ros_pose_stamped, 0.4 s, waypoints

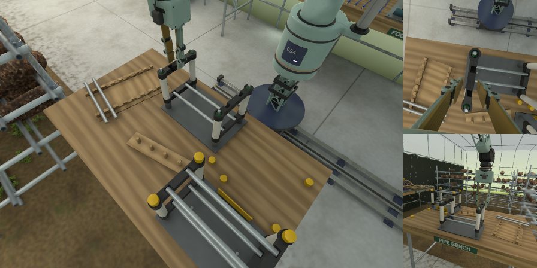R 818 -238 241, 0 0 -100, 0 100 0, 46. Camera 1248 312 777, -39 -36 -85, -69 72 1
pose: {position: {x: 0.8178, y: -0.2376, z: 0.2408}, orientation: {x: -0.002, y: 1.000, z: -0.001, w: 0.000}}
gripper: {position: 0.0460}

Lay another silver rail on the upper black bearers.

pose: {position: {x: 0.8703, y: -0.2843, z: 0.2752}, orientation: {x: -0.140, y: 0.990, z: -0.015, w: 0.002}}
